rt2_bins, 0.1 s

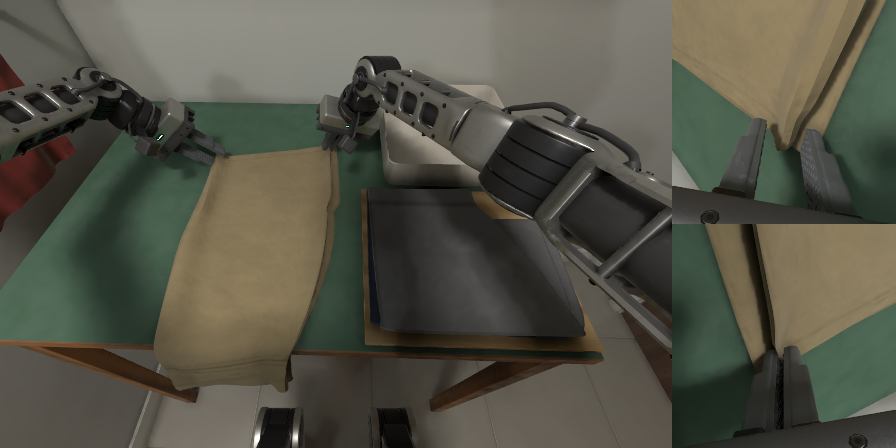R 654 16 804, 31 39 -86, -16 92 36, 3. L 614 259 809, 23 -60 -77, -11 77 -63, 28. Base. Head 0 53. Camera 114 0 1221, 61 0 -79, 0 -100 0

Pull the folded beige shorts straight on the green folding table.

0 128 127 128 128 128 128 245 128 133 129 128 128 128 190 128 128 128 128 128
